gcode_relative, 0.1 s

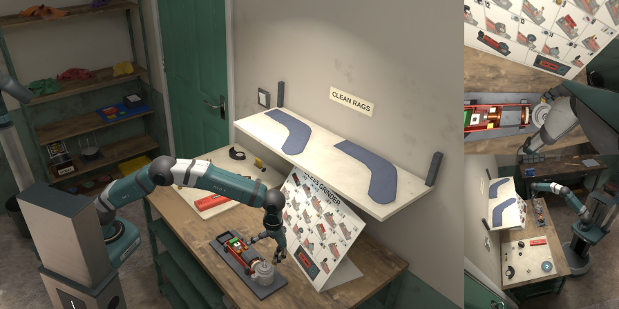R 209 -570 123, -21 55 -81, 29 -76 -59, 96, tips 15 -12 123, 21 105 124, 4 104 126. Base. Camera -700 -923 1139, 75 38 -54, 44 -90 -2

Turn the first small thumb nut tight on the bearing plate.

G91 G1 X9.4 Y-0.7 Z0.9 A0.1 B0.5 C-11.8 S96.0
